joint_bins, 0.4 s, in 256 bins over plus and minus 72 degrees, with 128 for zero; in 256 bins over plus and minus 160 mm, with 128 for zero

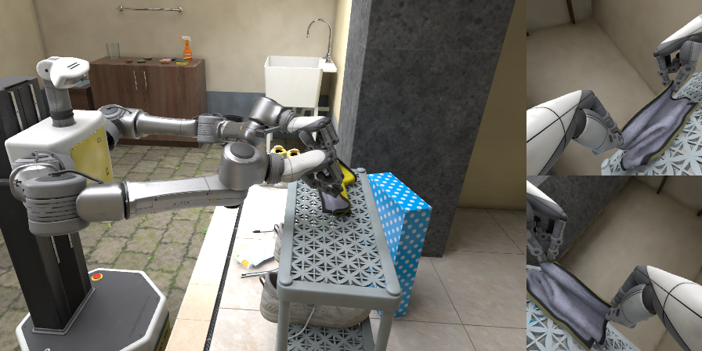R joints 93 73 -90 85 32 -18 76, 866 -330 571, 66 13 -74, 72 16 68, 0, tips 17 42 135, 18 55 136, 7 48 68, -11 47 60. L joints 89 16 -52 62 25 -44 51, 873 -150 572, 61 -30 -74, -65 34 -68, 0, tips 17 -41 135, 18 -54 135, 7 -48 68, -11 -46 60. Torso joints 482. Camera 750 -1084 972, -6 89 -45, 100 7 2

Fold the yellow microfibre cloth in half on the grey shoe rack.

119 130 138 132 117 126 134 1 128 128 127 128 128 128 128 128 128 128 128 128 124 129 129 134 121 128 132 0 128 128 128 128 128 128 128 128 128 128 128 128 128
